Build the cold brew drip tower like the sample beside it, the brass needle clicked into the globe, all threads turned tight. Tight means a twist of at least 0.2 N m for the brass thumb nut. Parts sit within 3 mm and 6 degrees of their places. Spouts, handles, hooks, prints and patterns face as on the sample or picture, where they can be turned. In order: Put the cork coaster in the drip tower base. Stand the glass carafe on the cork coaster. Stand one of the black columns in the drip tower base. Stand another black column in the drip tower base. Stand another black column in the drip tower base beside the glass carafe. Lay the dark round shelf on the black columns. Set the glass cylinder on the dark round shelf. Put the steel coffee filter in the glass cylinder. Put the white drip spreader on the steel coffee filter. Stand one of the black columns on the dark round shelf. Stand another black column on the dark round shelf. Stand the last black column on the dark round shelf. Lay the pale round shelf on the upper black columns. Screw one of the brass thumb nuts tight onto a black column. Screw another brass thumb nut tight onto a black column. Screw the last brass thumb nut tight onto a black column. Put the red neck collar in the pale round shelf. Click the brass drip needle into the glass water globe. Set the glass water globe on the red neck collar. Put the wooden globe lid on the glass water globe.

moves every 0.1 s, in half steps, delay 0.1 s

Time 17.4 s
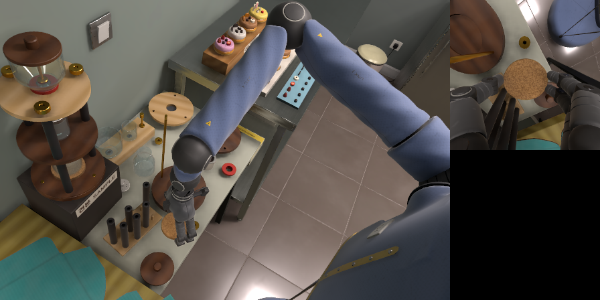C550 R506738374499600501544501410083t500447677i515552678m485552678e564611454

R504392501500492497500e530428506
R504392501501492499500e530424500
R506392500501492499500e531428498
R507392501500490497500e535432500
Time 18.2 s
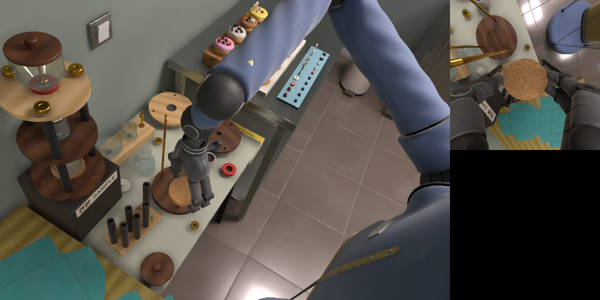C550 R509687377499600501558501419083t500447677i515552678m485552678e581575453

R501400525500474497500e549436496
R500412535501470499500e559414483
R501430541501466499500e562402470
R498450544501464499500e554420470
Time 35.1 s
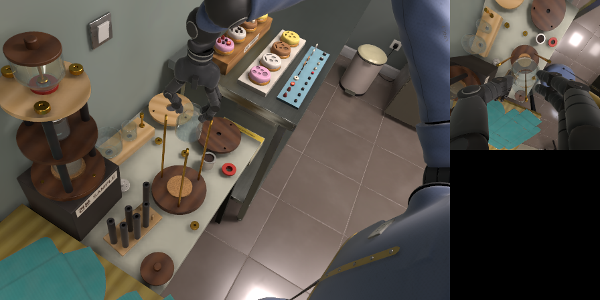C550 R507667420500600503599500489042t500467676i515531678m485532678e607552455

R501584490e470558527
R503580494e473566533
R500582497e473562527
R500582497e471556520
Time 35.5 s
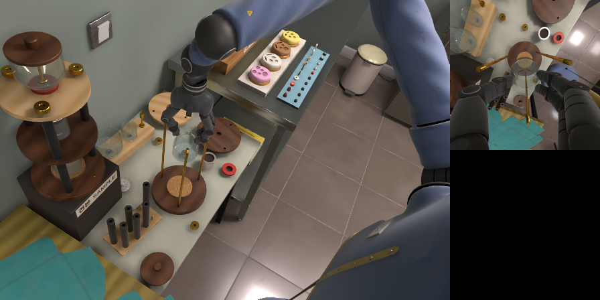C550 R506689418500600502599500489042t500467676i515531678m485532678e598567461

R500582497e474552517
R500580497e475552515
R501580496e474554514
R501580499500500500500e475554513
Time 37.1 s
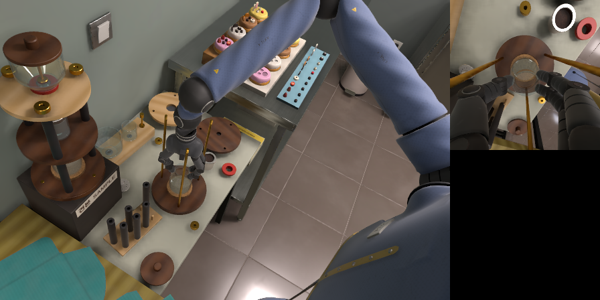C550 R506733418502600502599498489042t500467676i515531678m485532678e585593466

hold
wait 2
Rt500507499i500494499m500494499
Rt500499500i500499500m500499500
Rt500499500i500502500m500501500
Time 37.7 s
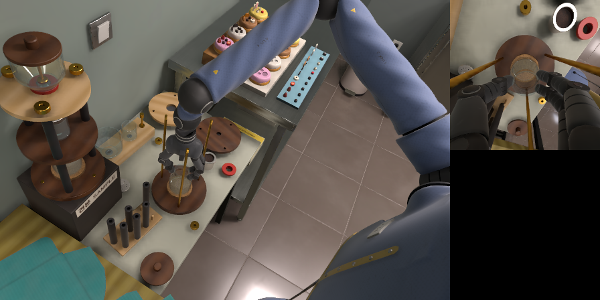C550 R506733418502600502599498489044t500466676i515531678m485532678e585593466

Rt500498500i500503500m500503500
Rt500497500i500504500m500504500
Rt500495500i500506500m500506500
Rm500504500
hold
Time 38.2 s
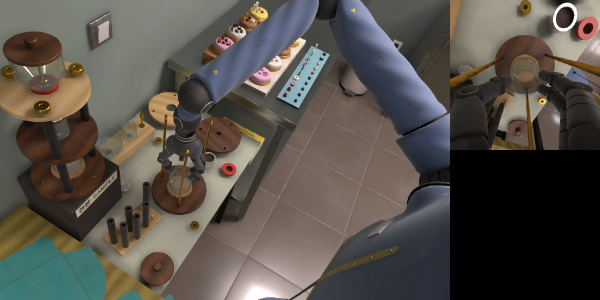C550 R506733418502600502599498489053t500462676i515537678m485537678e585593466

Rm500501500
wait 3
R500480497e504486498
R500460497
R500436497
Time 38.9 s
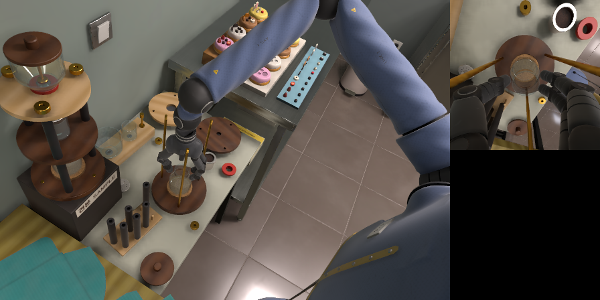C550 R506732418502600502599498489056t500460676i515539678m485539678e585592466

R501422499
R501410499
R500408497e525446487
R500406497e525444485
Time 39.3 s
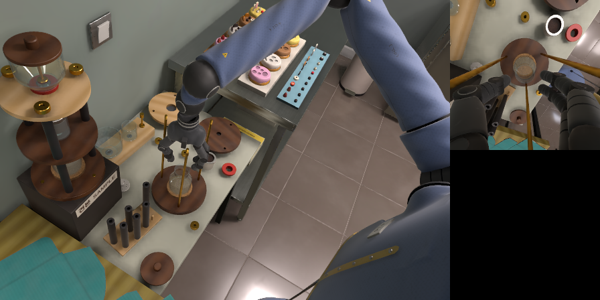C550 R506715418501600502599499489056t500460676i515539678m485539678e591582465

R500406497e525450487
R500408497e525452487
R500406497e525452485
R500406497e525452482
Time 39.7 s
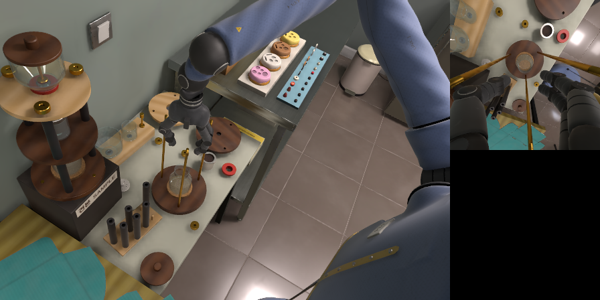C550 R506692418501600502599499489056t500460676i515539678m485539678e598566460

R496408496
R480424493
R458446487
R435490479
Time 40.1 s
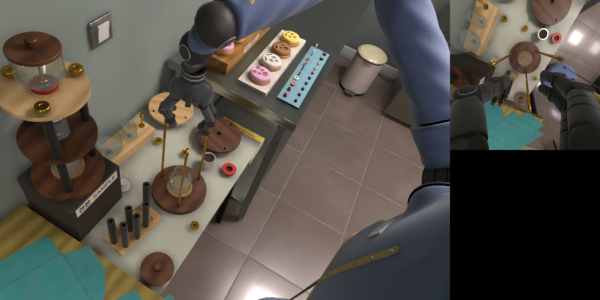C550 R505675417501600502599499489056t500460676i515539678m485539678e601559456

R419530473
R421556469e418540466
R433566464e423544469
R451576459e432552479
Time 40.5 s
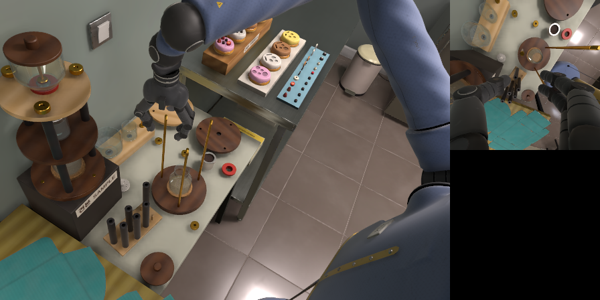C550 R488679413503600502599498489056t500460676i515539678m485539678e586563448

R466582454499500501500e440558486
R480586450497500500500
R492588449499500499500
R496584459
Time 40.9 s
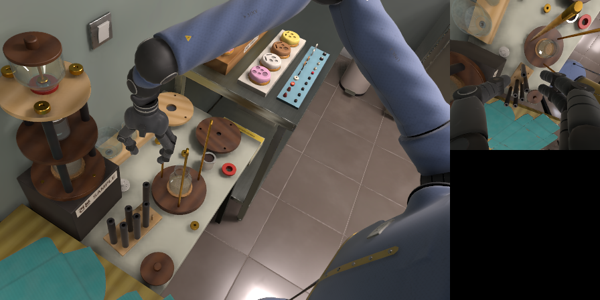C550 R480698403504600501599497489056t500460676i515539678m485539678e572574444

R500576473
R502558486499500501500
R503538494
R501518499
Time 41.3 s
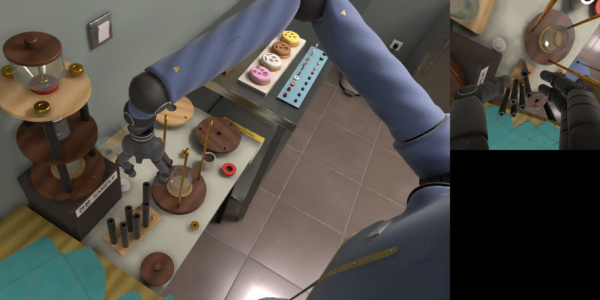C550 R479716397504600500599496489056t500460676i515539678m485539678e565586444

hold
hold
hold
R500502497t500508500i500491500m500492500
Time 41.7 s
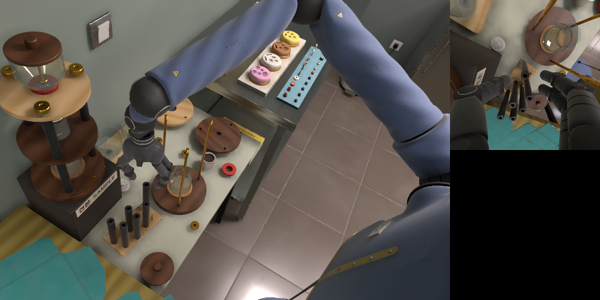C550 R479717397504600500599496489056t500460676i515539678m485539678e565587445

R500506497t500512500i500488500m500488500
R500512497501500499500t500512500i500488500m500488500
R500514497t500502500i500498500m500498500e488508492
R500516497t500505499i500496499m500496499
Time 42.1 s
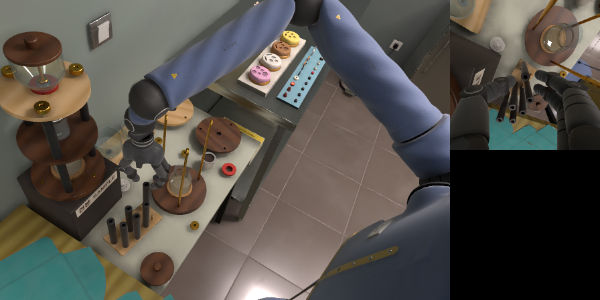C550 R479720397505600500599495489033t500472676i515527678m485527678e564588444

R500516497500498500500t500501500i500499500m500499500
R500518497t500504499i500496499m500496499
R500518497t500500501i500499500m500498500
R500518497t500501500i500499500m500499500
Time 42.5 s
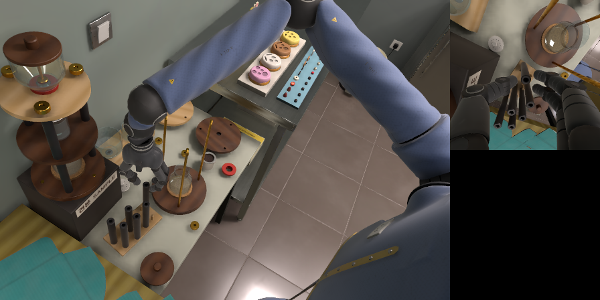C550 R479724397505600500599495490029t500474676i515525678m485525677e563590444

R501514499t500499501i500501501m500501501
R501510499i500500501m500500501
R500506497
R500502497i500499500m500499500
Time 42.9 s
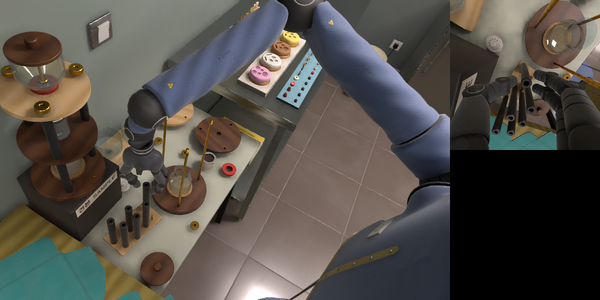C550 R479727397505600500599495490030t500473677i515526678m485526678e562592444

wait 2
Rt500506500i500494500m500494500
hold
Rt500506500i500494500m500494500
Rt500506500i500494500m500494500
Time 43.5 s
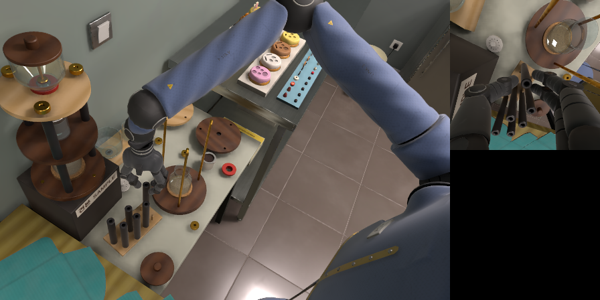C550 R479728397505600500599495490021t500477677i515521679m485521678e562593444

Rt500506500i500494500m500494500
Rt500506500i500494500m500494500
Rt500501500i500499500m500494500
Rt500503498i500497498m500498498
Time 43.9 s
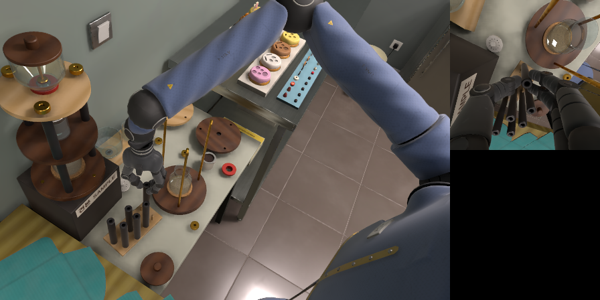C550 R479727397505600500599495490010t500483678i515516679m485515679e562593444

Rt500506497i500495498m500496498
Rt500507497i500495498m500497498
hold
hold
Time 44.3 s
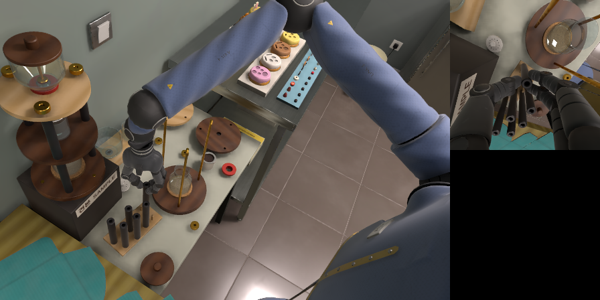C550 R479728397505600500599495490009t500483677i515515678m485514678e562593444

R500482497
R500464497
R501450499i500495498m500496498
R501444499
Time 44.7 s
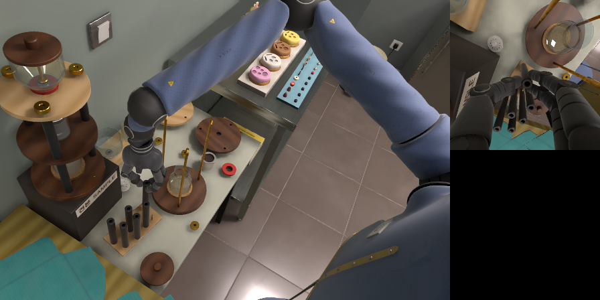C550 R479724397505600500599496490009t500483677i515515678m485514678e563591444

R503434500t500507497e515462495
R506426505e521456495
R513414512500502500500i500494498m500495498e530452503
R521408519t500508497e539448508
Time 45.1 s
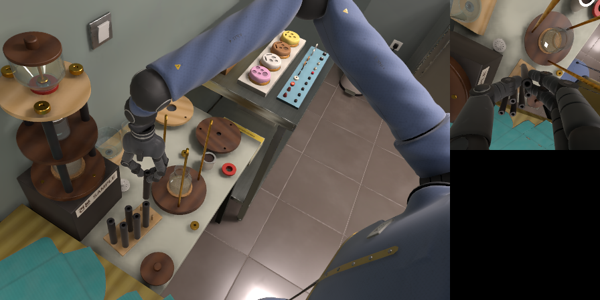C550 R480708399504600500599496490008t500484676i515515678m485514678e570578444

R525404526
R533406527500502497500
R535408527
R537412528
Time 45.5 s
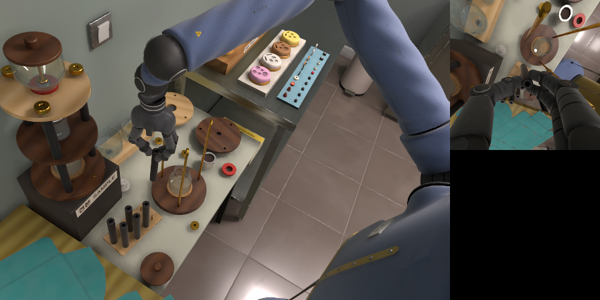C550 R486689404504600500599496489008t500484676i515515678m485514678e578569446

R540412528500502500500e556450507
R545414527
R548414527
R550416529e558452501
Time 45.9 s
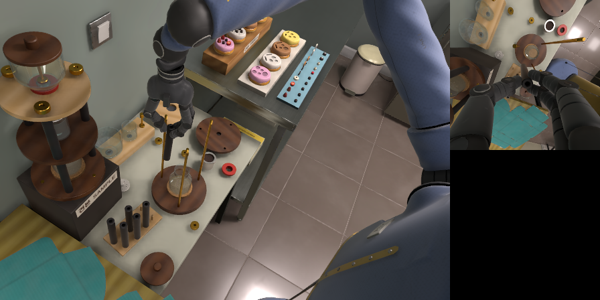C550 R495670411504600500599496487008t500484676i515515678m485514678e593557449

R551418530500502497500e566434481
R552418528e567434480
R554418527501502499500e566452490
R552420528e562462497
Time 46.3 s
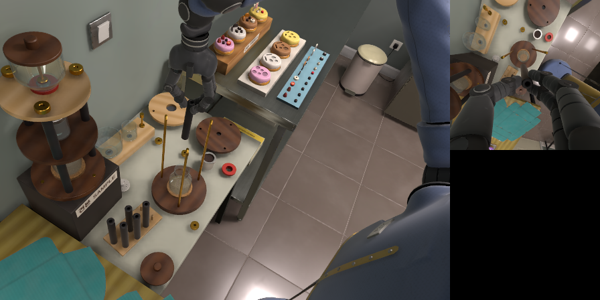C550 R508649419504600499599496486008t500484676i515515678m485514678e613541447

R554420530501502499500e561466495
R551422524501504499500e558466490
R542446513500506497500e546466482
R529474504500506497500e531470477
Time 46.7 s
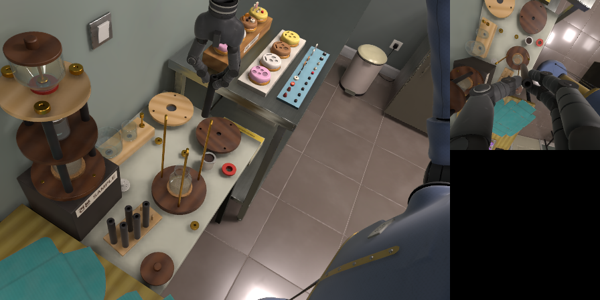C550 R520633425503600500599496484008t500484676i515515678m485514678e627533445

R513504498501504499500e512488489
R503520497
R500516497
R501506499
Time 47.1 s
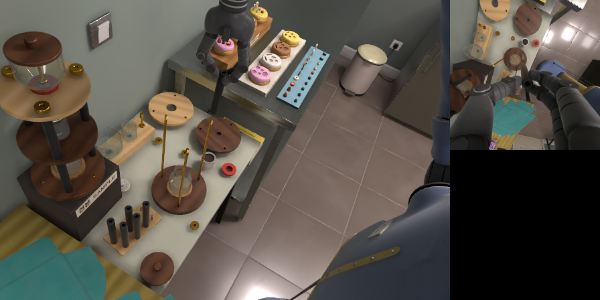C550 R523634425504600500598496481008t500484676i515515678m485514678e628532444

hold
hold
R500496494
hold
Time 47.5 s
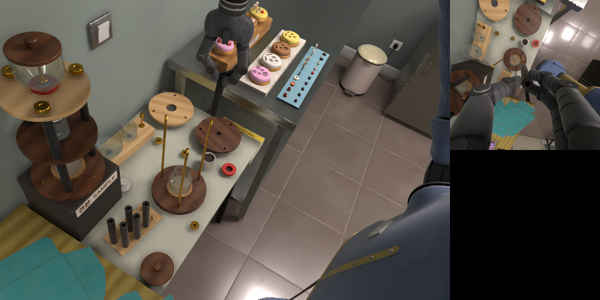C550 R523635426504600500598496481008t500484676i515515678m485514678e628532444

hold
hold
R499510501501500499500
R497524506504500496500
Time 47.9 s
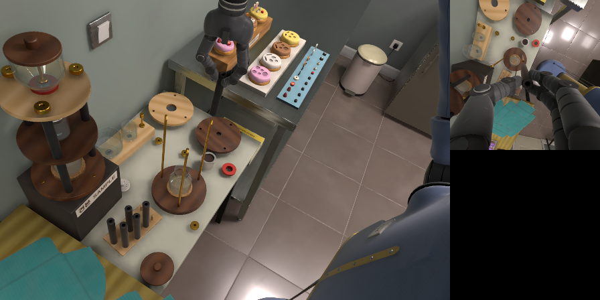C550 R523635426505600500598496481008t500484676i515515678m485514678e628533445

R497528506
R496526502501500499500i500493497
R500524500
R503518497
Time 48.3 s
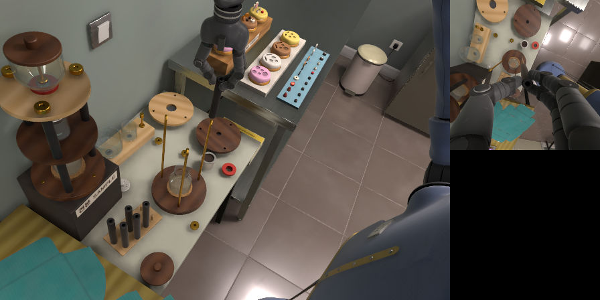C550 R522642428507600501598493481008t500484676i515515678m485514678e624535446

R501514496
R500512494
R498514496
R500514497
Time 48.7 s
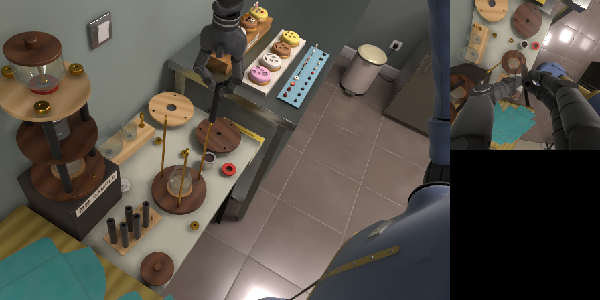C550 R522645428507600501598494481008t500484676i515515678m485514678e624536447

R500508497
hold
hold
hold
hold
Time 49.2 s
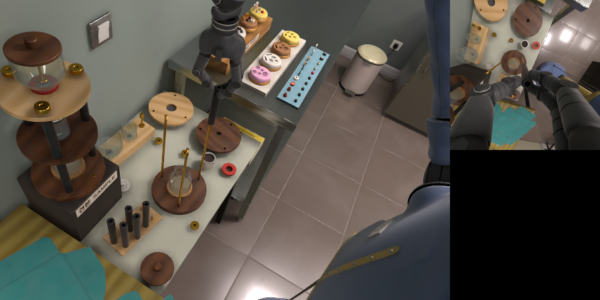C550 R522648428507600501598494481008t500484676i515515678m485514678e623538448

R501498496
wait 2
R501514496e492506503
R501532496499500499500
R500550497494500500500
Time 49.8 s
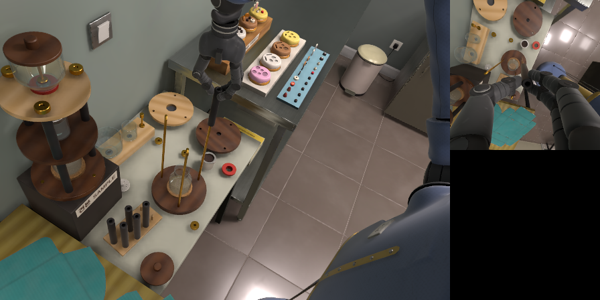C550 R522651427507600501598493481008t500484676i515515678m485514678e622539449

R500562500487502502500
R501570501478502504500
R503574503472500507500e521580578
R503576503469500507500e525584577
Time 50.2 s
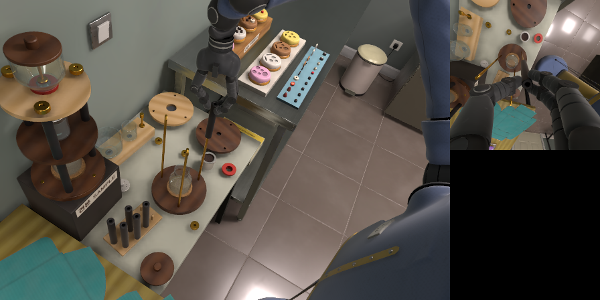C550 R522667428505599486598493482008t500484676i515514678m485514678e624553463

R501576501469500507500
R500576500469500507500
R501576501469500507500
R501578501472500507500
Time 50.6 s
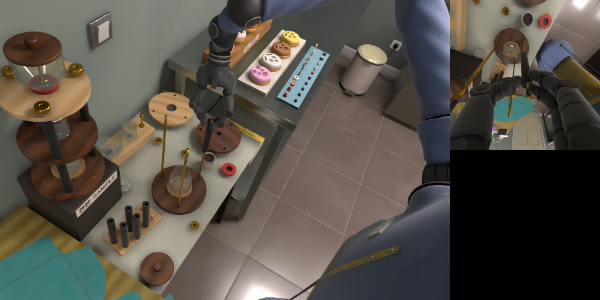C550 R522683428501594466598493484008t500484676i515514677m485515678e628567475

R501578501476500505500e514584545
R501576499485500505500
R500576497
R500576497
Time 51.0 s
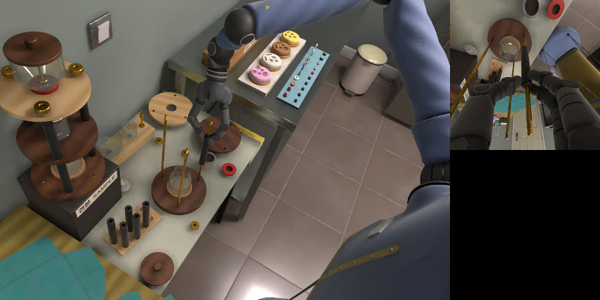C550 R522703429498588453599494485009t500484676i515515677m485516678e629588485

R498574496
R500570497e481538507
R501564499e482534505
R500546497e489530506
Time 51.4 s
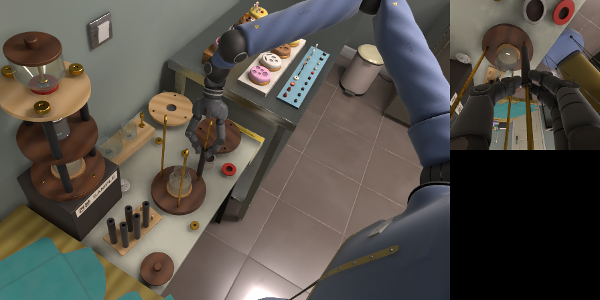C550 R522719429498588453599494485009t500484676i515515677m485516678e625596487

R503530497e493524505
R503522497e496522504
R500518497e496520504
R500508497i500494499m500492497e496512502
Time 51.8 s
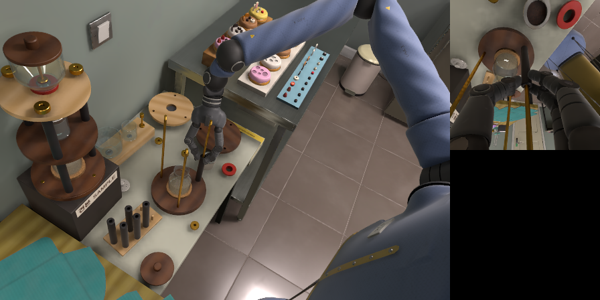C550 R522725429498588453599494485009t500484676i515515677m485516678e624599488

R500500497e499508501
Re499510501
hold
R501498499499500499500t500506498i500496499m500494498
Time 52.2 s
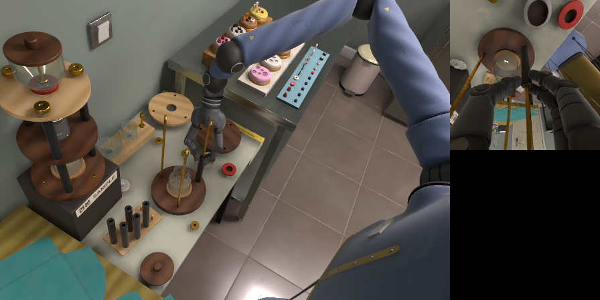C550 R522726429498588453599494485009t500484676i515515678m485516678e623599488

Rt500502499i500498499m500498499
R500498497t500499500i500501500m500501500
Rt500498500i500503500m500502500
Rt500497500i500504500m500503500
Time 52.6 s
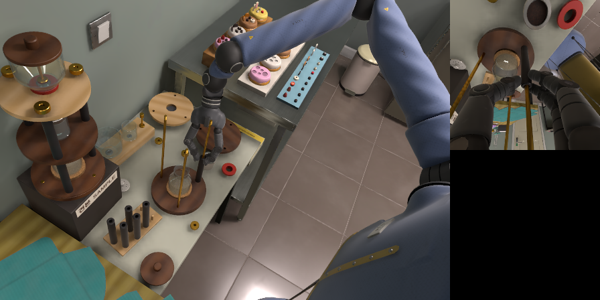C550 R522726429498588453599494485013t500482677i515516678m485517679e623600488

R500496497t500496500i500504500m500504500
Rt500493500i500507500m500508499
Rm500506499
Rm500503500
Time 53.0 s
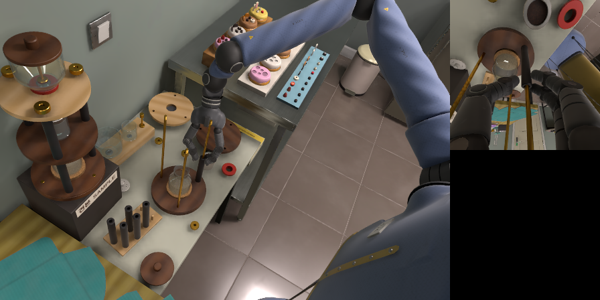C550 R522725429498588453599494485023t500476677i515522678m485523678e623600488

hold
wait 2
R500482506i500501500
R501462517m500501500
R501440528
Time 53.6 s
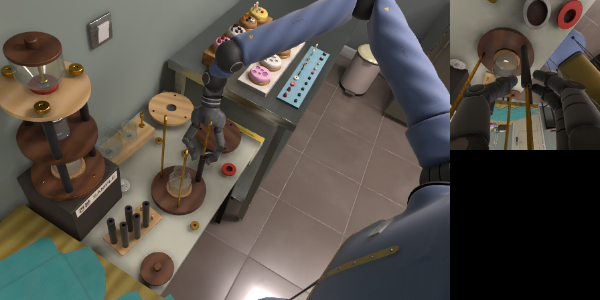C550 R522723430498588453599494485028t500474677i515525678m485524678e625598488

R503426535
R502418540
R499414540501500499500e518450486
R490408534e509446481
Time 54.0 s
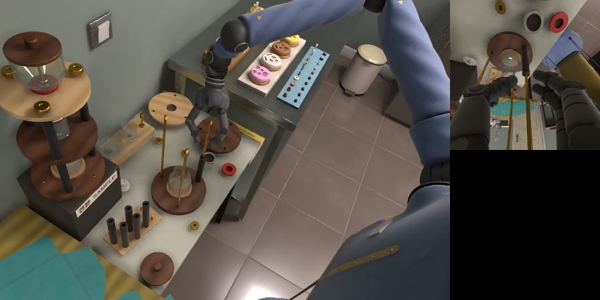C550 R523709438498588453599494485029t500474677i515525678m485525678e630591487

R483404525e502450480
R469402510e485452475
R459402498e473452470
R451406486
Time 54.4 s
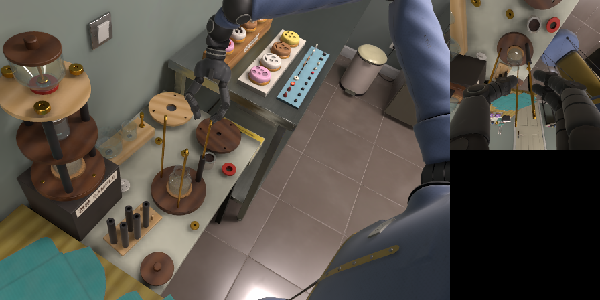C550 R517685444498588453599494484029t500474677i515525678m485525678e629576480

R445410477
R437422462
R434438448
R433468431
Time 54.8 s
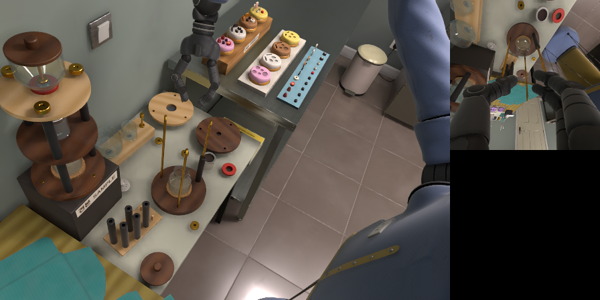C550 R505667438498588453599493484029t500474677i515525678m485525678e618568472

R435496420
R443522414501502501500e440520483
R452538413504504501500
R462550414510506501500
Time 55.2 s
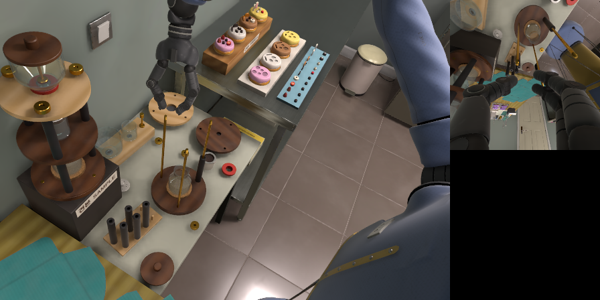C550 R492667423499589454598493484029t500474677i515525678m485525678e608570468

R469560415514508499500
R476566416518510498500
R480570417522514496500
R486572420527516494500
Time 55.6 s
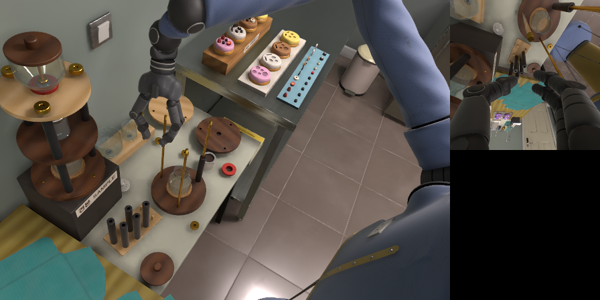C550 R484682403498594465597493476029t500474677i515525678m485525678e590575461

R492576423529516494500e420504436
R495578425531518493500
R497578432529518491500
R497578446525514493500
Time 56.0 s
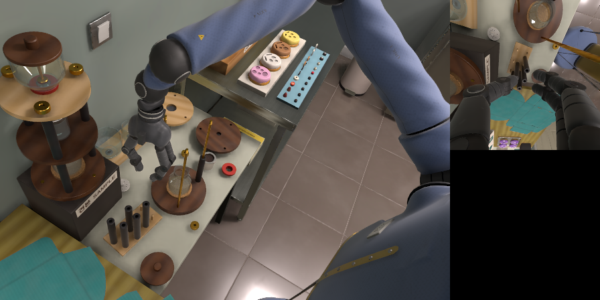C550 R482700387501599487592494462029t500474677i515525678m485525678e571577445

R501578463518510495500
R502560480511504497500e457530467
R502540491e477520484
R501518496
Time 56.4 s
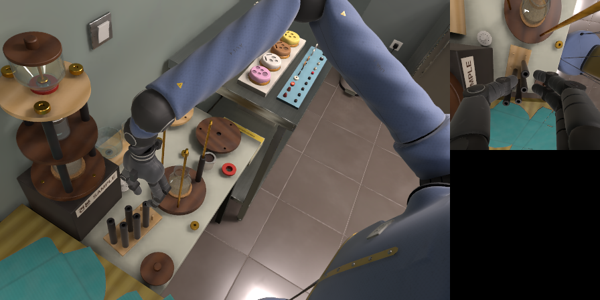C550 R481715381504600498590496456029t500474677i515525678m485525678e562582437

hold
hold
R503510497500502500500
R501522499
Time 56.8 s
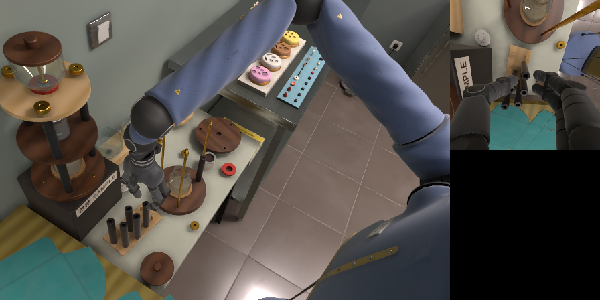C550 R481717381504600498590496456029t500474677i515525678m485525678e561583437

R501532499
R500536497
R500532497
R500522497
